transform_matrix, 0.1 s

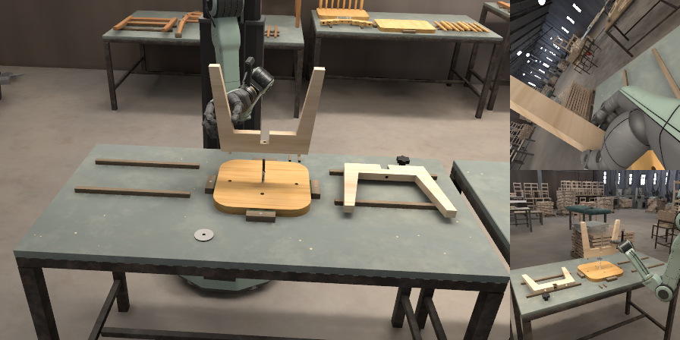R 610 75 216, 98 17 -11, 13 -94 -30, 36, tips 19 28 148, 27 81 150, 5 85 150, -16 89 145. Base. Camera 1842 265 753, -87 -7 -49, -9 100 2
matrix: 0.155 0.133 0.979 0.610 -0.281 -0.944 0.173 0.075 0.947 -0.302 -0.109 0.216; gripper: 0.036; thumb: 0.019 0.028 0.148; index: 0.027 0.081 0.150; middle: 0.005 0.085 0.150; ring: -0.016 0.089 0.145
base: 0.000 0.000 0.000

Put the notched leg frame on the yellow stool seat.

matrix: 0.155 0.133 0.979 0.609 -0.295 -0.939 0.174 0.074 0.943 -0.316 -0.107 0.214; gripper: 0.021; thumb: 0.029 0.060 0.138; index: 0.027 0.064 0.145; middle: 0.005 0.075 0.147; ring: -0.015 0.084 0.144
